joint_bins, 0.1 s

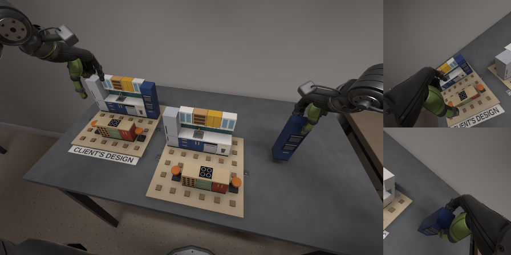R joints 96 58 -89 112 -115 72 -124, 517 -233 211, 0 0 -100, 100 4 0, 43, tips 15 16 124, 24 75 126, 6 75 125, -10 43 56, -22 41 51. L joints 86 79 -61 108 80 -82 29, 462 396 294, 0 -1 -100, -100 -2 0, 51, tips 15 -2 125, 15 -92 126, 7 -43 74, -10 -41 66, -22 -39 59. Torso joints 456. Base. Head 12 47. Camera 101 17 574, 66 14 -73, 21 -98 0

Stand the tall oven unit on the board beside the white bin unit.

129 116 129 129 125 135 141 75 128 128 128 128 128 128 128 128 128 128 128 128 128 128 128 128 128 128 128 128 128 128 135 128 128 128 128 128 128 128 128 128 128 128 128 128 128 128 128 128 128 128 128 128
